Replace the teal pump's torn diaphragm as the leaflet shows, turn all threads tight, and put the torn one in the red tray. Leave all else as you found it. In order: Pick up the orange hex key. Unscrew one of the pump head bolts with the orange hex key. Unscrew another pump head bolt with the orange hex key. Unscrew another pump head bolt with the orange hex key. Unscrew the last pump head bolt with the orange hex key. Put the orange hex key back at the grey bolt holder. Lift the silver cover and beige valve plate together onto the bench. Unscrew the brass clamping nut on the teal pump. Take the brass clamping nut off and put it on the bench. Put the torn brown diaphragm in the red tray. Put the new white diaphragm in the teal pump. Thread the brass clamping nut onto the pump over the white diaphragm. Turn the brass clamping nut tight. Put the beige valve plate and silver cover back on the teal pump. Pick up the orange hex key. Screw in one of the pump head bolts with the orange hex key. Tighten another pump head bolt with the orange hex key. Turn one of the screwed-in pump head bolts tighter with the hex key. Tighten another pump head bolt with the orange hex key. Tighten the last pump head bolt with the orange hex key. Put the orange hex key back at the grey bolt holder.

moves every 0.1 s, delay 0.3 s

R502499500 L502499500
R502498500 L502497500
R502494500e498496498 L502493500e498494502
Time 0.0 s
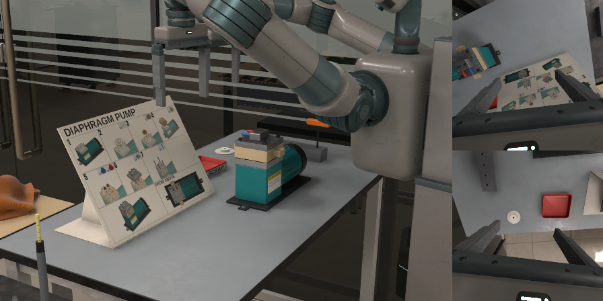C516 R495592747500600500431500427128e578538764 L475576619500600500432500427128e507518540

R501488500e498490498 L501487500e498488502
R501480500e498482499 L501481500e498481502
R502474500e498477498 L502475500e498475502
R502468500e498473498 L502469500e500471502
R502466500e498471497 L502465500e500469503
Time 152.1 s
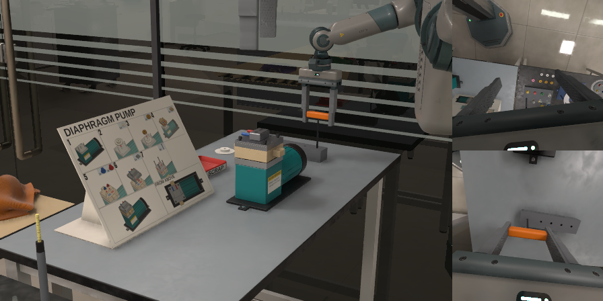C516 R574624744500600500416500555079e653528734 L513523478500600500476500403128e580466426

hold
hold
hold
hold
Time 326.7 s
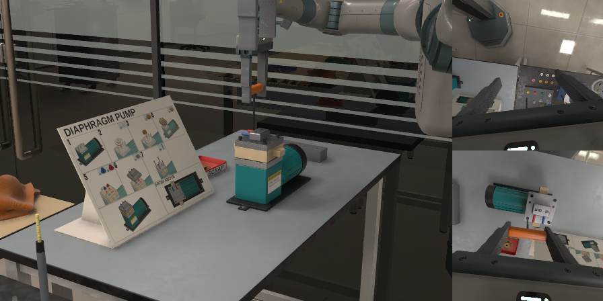C516 R519586668500600501435500424079e581536724 L513523478500600500476500403128e579467426

R501500500500573500500
R502500500500573500500
R502500500500572500500
R502500500500572500500
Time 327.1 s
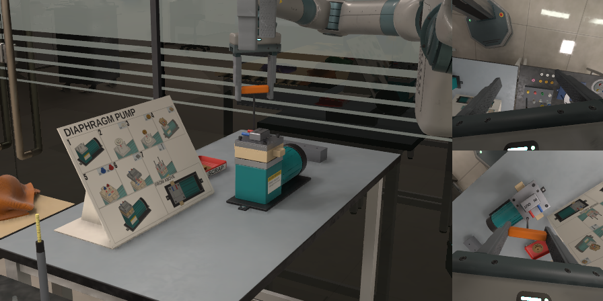C516 R519586669500600500400500493079e581536724 L513523478500600500476500403128e579467426

R501500500499572500500
R501500500500573500500
R501500500500573500500
R501500500500573500500e499498500
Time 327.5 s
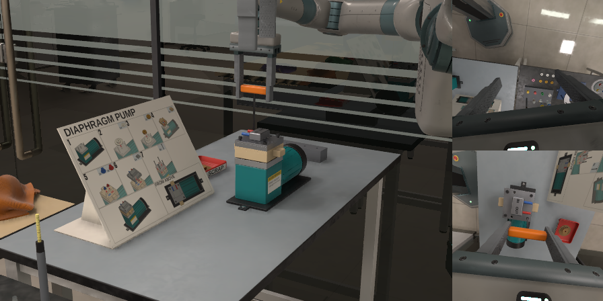C516 R519586669500600500425499566079e581536724 L512523478500600500476500403128e579467426

R501500500500572501500
R502500500500572501500
R502500500500569501500
R501500501499550500500
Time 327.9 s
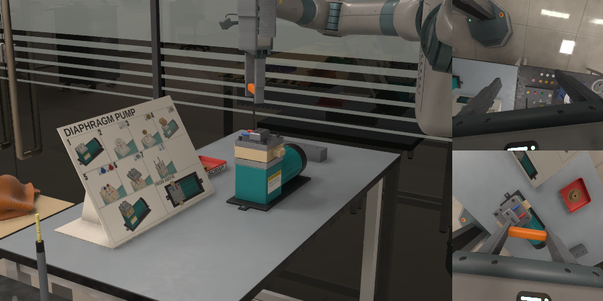C516 R519586668500600500496500600079e581536724 L513523478500600500476500403128e579467426

R501500501499529500500
hold
hold
hold
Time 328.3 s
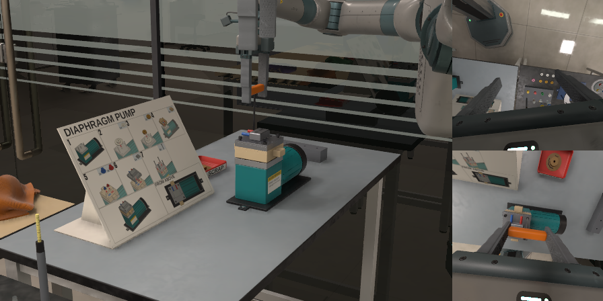C516 R519586668500600500560500580079e581537724 L513523478500600500476500403128e579467426

hold
R501500500500512500500
R501500500500522500500
R501500500500522500500
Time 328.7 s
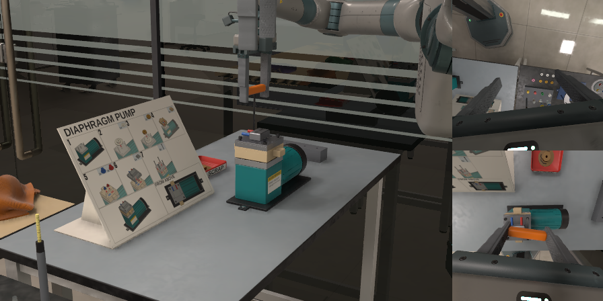C516 R519586669500600500564500577079e581537724 L513523478500600500476500403128e579467426

hold
hold
hold
hold
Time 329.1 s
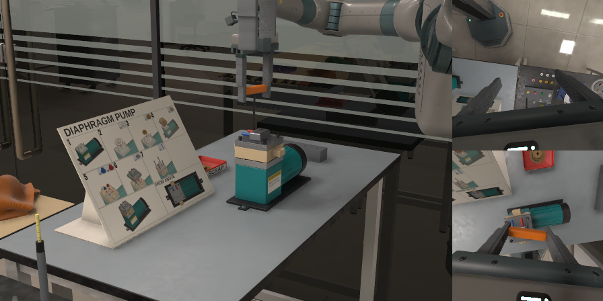C516 R519586669500600500578500563079e581537724 L513523478500600500476500403128e579467426

hold
R501500500500512500500
R501500500500522500500
R501500500500522500500
hold
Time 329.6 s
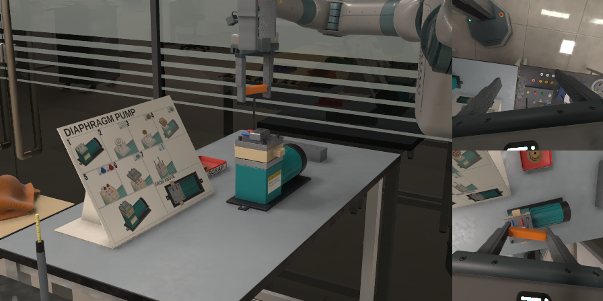C516 R519586668500600500580500560079e581537724 L513523478500600500476500403128e579467426

hold
hold
hold
hold
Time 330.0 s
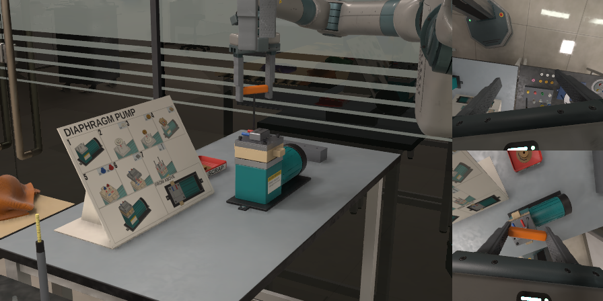C516 R519586668500600500589500545079e581537724 L513523478500600500476500403128e579467426

R502500500500513501500
R502500500500523501500
R502500500500523501500
hold
hold
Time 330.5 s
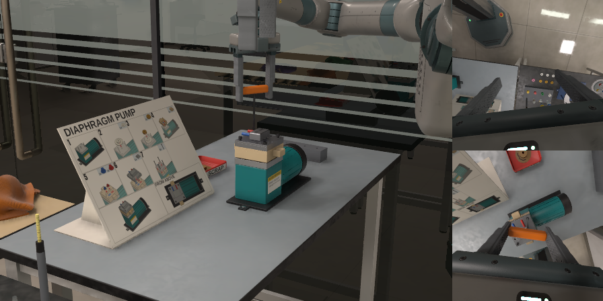C516 R519586668500600500592500540079e581537724 L513523478500600500476500403128e579467426

R501500500500503500500
hold
hold
R501500500500513500500
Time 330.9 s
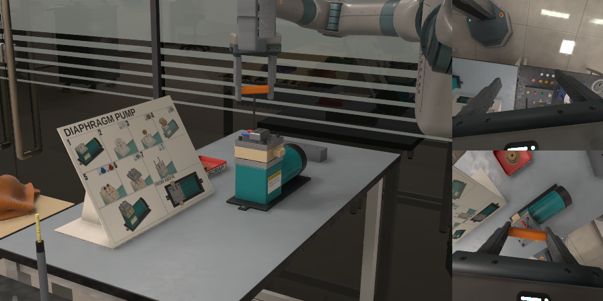C516 R519586668499600500597500525079e581537724 L513523478500600500476500403128e580467426

R501500500500523500500
R501500500500523500500
hold
hold
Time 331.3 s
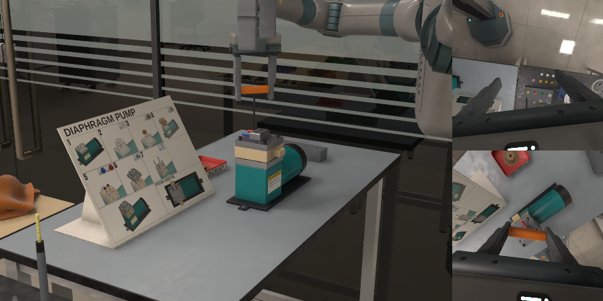C516 R519586668500600500599500516079e581537724 L513523478500600500476500403128e579467426

hold
hold
hold
R502500500500513500500
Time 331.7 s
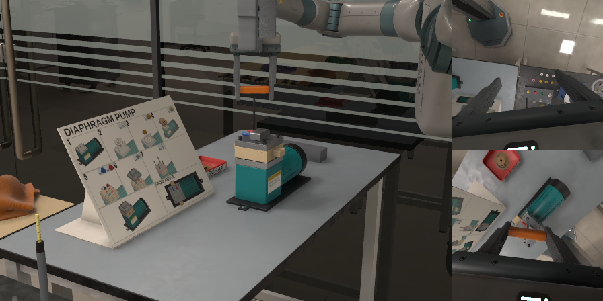C516 R519586668500600500600500505079e581537724 L513523478500600500476500403128e579467426

R502500500500523500500e500497500
R502500500500523500500
hold
hold
hold
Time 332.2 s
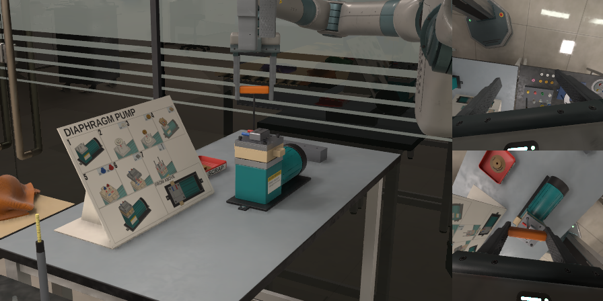C516 R519586669500600500599500489079e581537724 L513523478500600500476500403128e579467426

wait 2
R501500500500495500500
R501499500501488500500
R502494500501487500500
R502487498500490500500e499487501
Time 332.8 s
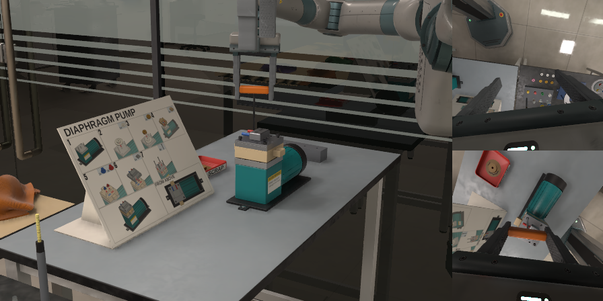C516 R519586669500600500599500485079e581537724 L513523478500600500476500403128e579467426

R504474489500489500500e494477499
R507466476500484500500e486467495
R512475459500479500500e478471490
R515492447500476500500e471483485
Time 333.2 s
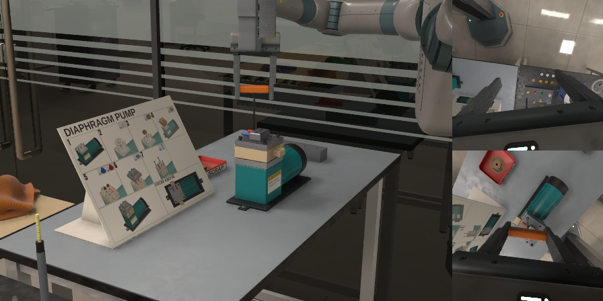C516 R519584668500600500600500496079e580534724 L512523478500600500476500403128e579467426

R516511441500476500500e469498482
R515523444499473500500
R511521460499461499500
R507513479499447499500
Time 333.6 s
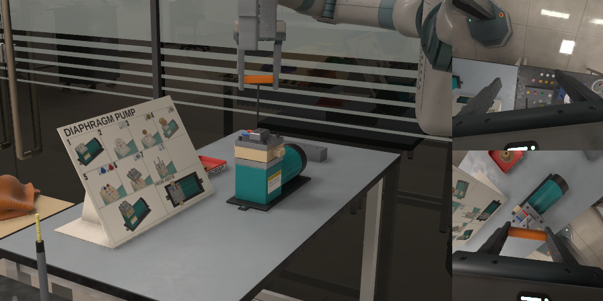C516 R522577656499600501598500518079e573527720 L513523478500600500476500403128e579467426

R504504493499436500500
R503500499500431500500
R502500500500429500500e500503501
R501499500500432500500
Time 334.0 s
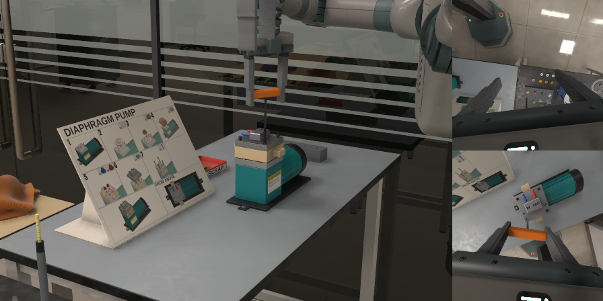C516 R525584643500600500580500559079e567530716 L512523478500600500476500403128e579467426

R500499500500451500500
R501499500500472500500
hold
hold
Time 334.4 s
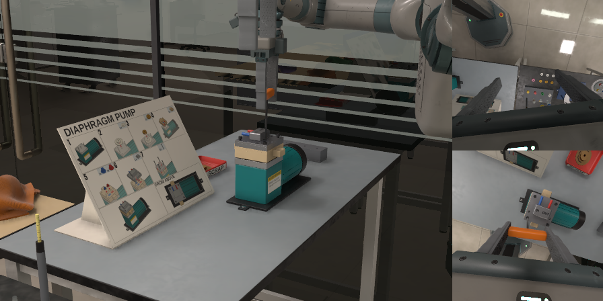C516 R526584643500600500517500598079e567531716 L513523478500600500476500403128e580467426

hold
R501499501
hold
hold
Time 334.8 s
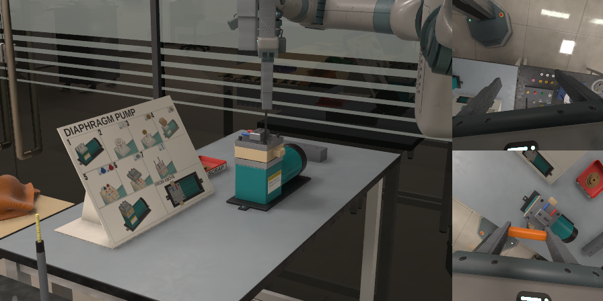C516 R526584643500600500501500600079e567531716 L513523478500600500476500403128e580467426

R501500501
R501503501
R501506501
R501507501
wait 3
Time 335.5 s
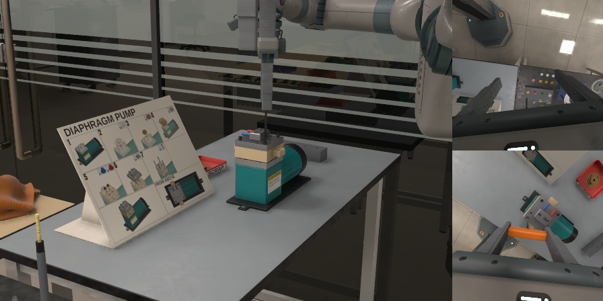C516 R526585643500600500502500600079e567532716 L513523478500600500476500403128e580467426

hold
hold
R501500500500520501500
R501500500500538501500
R501500500500538501500
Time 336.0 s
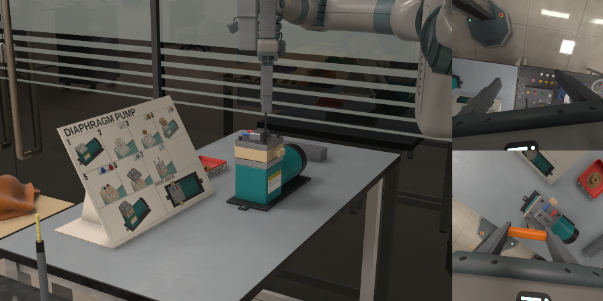C516 R526586643500600500502500600079e567532716 L513523478500600500476500403128e580467426

hold
hold
R501500501
hold
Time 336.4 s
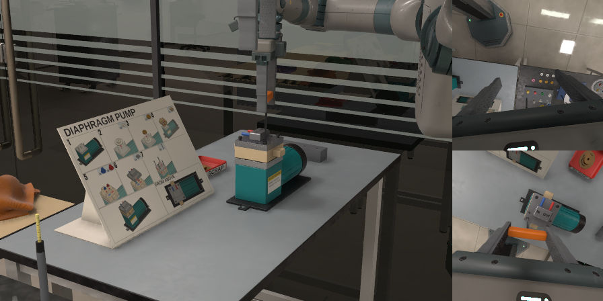C516 R526586643500600500535500594079e567532716 L513523478500600500476500403128e580467426

hold
R501500501500513500500
R501500501500522500500e500497500
R501500500500522500500
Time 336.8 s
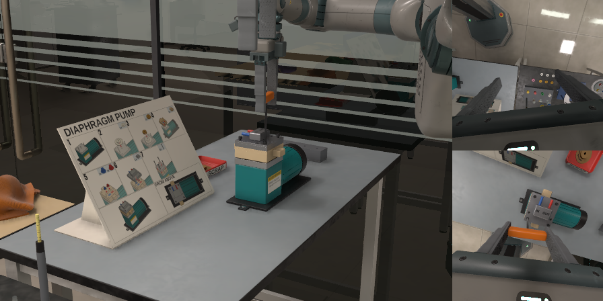C516 R526586643500600500537500593079e567532716 L513523478500600500476500403128e580467426

hold
R501500500500507501500
hold
hold
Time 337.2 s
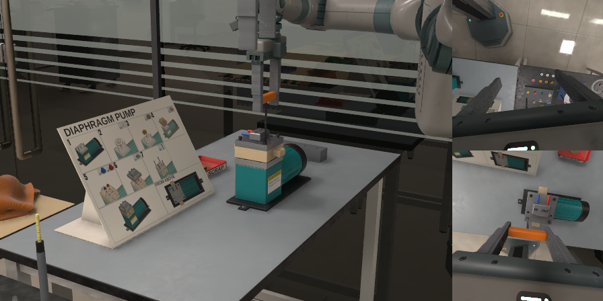C516 R526586643500600500554500584079e567532716 L513523478500600500476500403128e579467426

R501500501
R501500501500507500500
R501500501500518500500
R501500501500522500500
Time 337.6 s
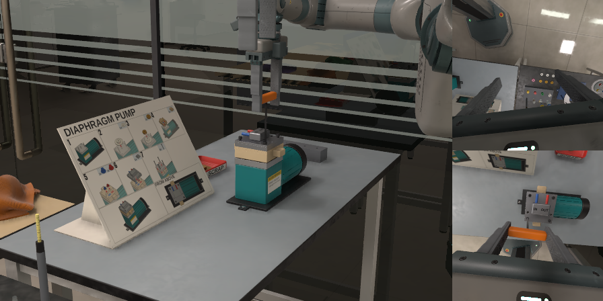C516 R526586643500600500556500583079e567531716 L513523478500600500476500403128e579467426

R501500501500518501500
hold
hold
hold
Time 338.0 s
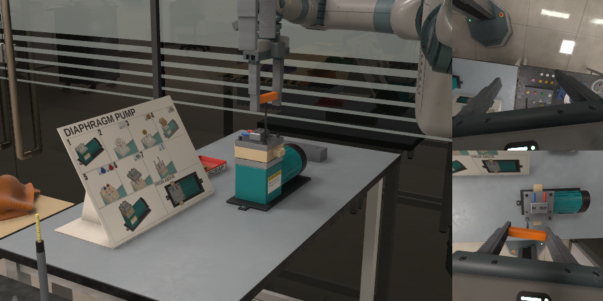C516 R526586643500600500569500572079e567532716 L513523478500600500476500403128e579467426

hold
R501500500501513500500
R501500500501523501500
R501500500500523501500
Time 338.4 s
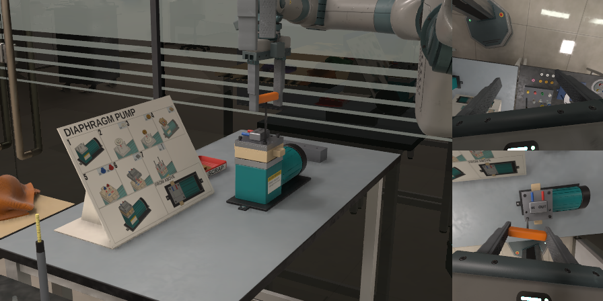C516 R526586643500600500571500570079e567532716 L513523478500600500476500403128e579467426

R501500501500515501500
hold
hold
hold
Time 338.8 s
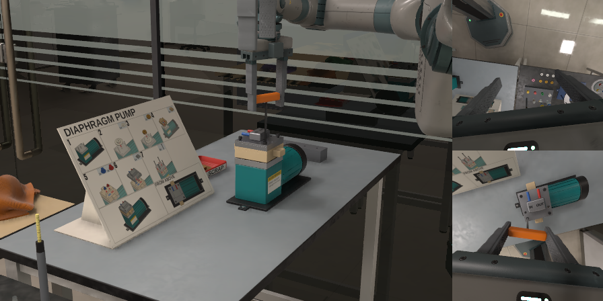C516 R526586643500600500583500555079e567532716 L513523478500600500476500403128e579467426

hold
R501500500500513501500
R501500500500523501500
R501500500500523501500
hold
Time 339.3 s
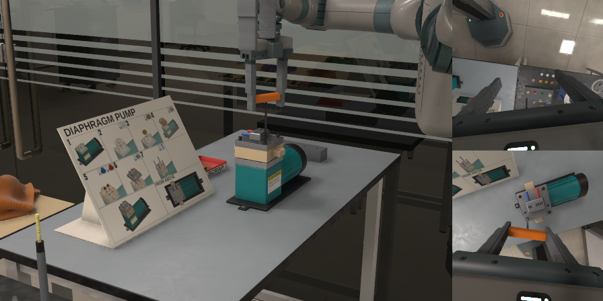C516 R526586643500600500585500552079e567532716 L513523478500600500476500403128e579467426

hold
hold
hold
hold
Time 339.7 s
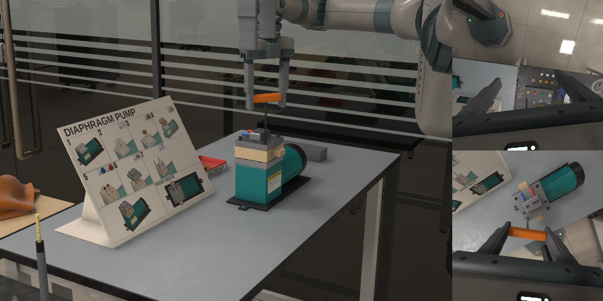C516 R526586643500600500593500536079e567532716 L513523478500600500476500403128e579467426

R501500500500494501500
R501499500500488501500
R501494500500487501500
R502488503500490500500
R509480514500488500500
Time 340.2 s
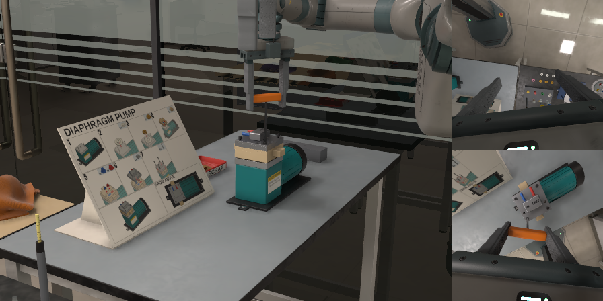C516 R526586643500600500592500540079e567532716 L513523478500600500476500403128e579467426

R518478528500484500500e528486518
R527489541500479500500 Le498499501
R531503548500474500500e554501530
R525510538500462500500e543507522
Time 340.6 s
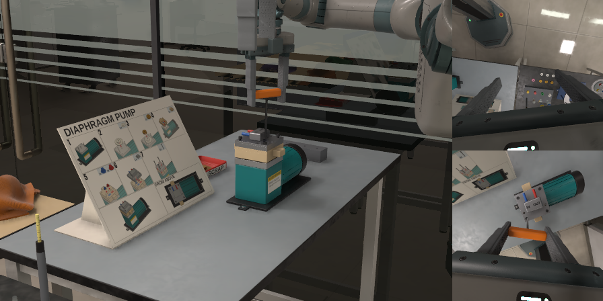C516 R527581646500600500585500553079e570529718 L512523478500600500476500403128e579467426

R514506523500448500500e525503512
R505502508501437500500e508502503
R501500501501432500500
R500499499501430500500
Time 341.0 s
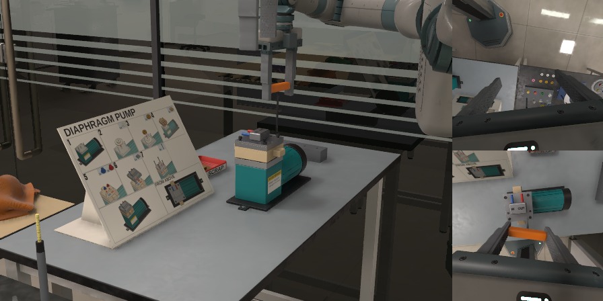C516 R535582659499600500560501580079e584530726 L513522478500600500476500403128e580467426

R501500500501430500500
R502500501500430500500
R502499501500430500500
R502499501500430500500e500501500
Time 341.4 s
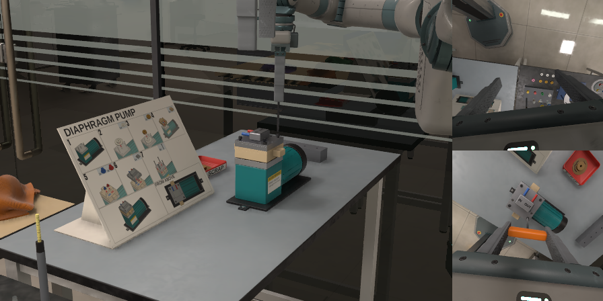C516 R535583659500600500488500599079e584531726 L512523478500600500476500403128e579466426

R501499500500430500500
R501499500500430500500
R501499500500430500500
R501499500500430500500
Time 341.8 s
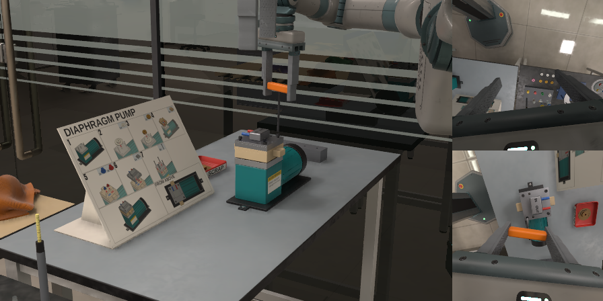C516 R535583659500600500422500563079e585532726 L513523478500600500476500403128e579467426

R501499500501430500500e497500499
R501499500501430500500
R501499500501430500500
R501499500500430500500
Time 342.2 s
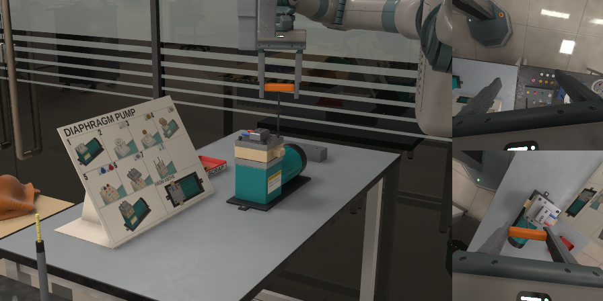C516 R535583659500600500400500491079e584533726 L513523478500600500476500403128e579467426

R501499500500430500500
R501500500500430500500e500502499
R501499500501429500500
R501499500501429500500
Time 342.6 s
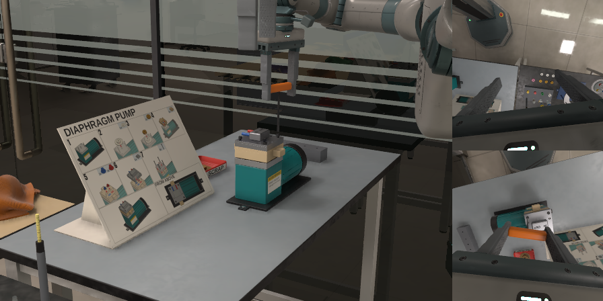C516 R535583659500600500435500424079e584533726 L513523478500600500476500403128e580467427

R502500500501429500500
R502500500500430500500
R501499500500434500500
R501499501500451500500
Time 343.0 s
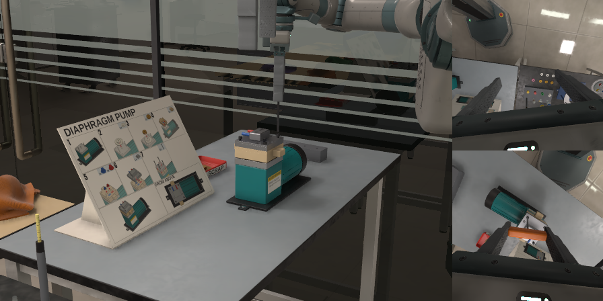C516 R535583659500600500508500400079e584534726 L513523478500600500476500403128e579466426

hold
hold
hold
hold
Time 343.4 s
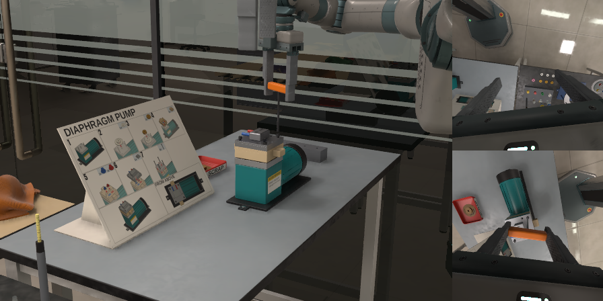C516 R535583659500600500562500422079e584535726 L513523478500600500476500403128e579466426

hold
R501500499
R502502499500499500500
R502505499
R502507500
R501506500
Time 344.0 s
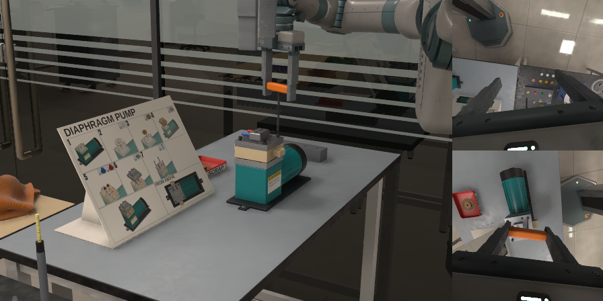C516 R535583659500600500564500423079e584535726 L513523478500600500476500403128e579466426

hold
hold
hold
R501500500500523500500
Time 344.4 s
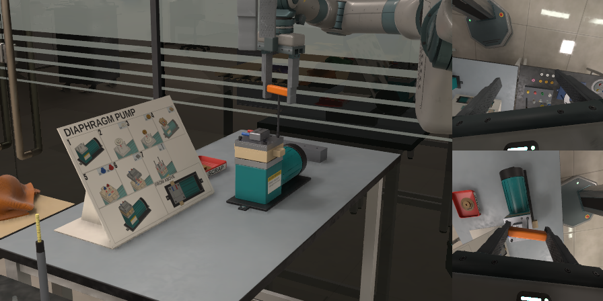C516 R535585659500600500565500424079e584536726 L513523478500600500476500403128e579466426

R501500500500546500500
R501500500500564500500
R501500500499571501500
R501500500499573501500e501499500
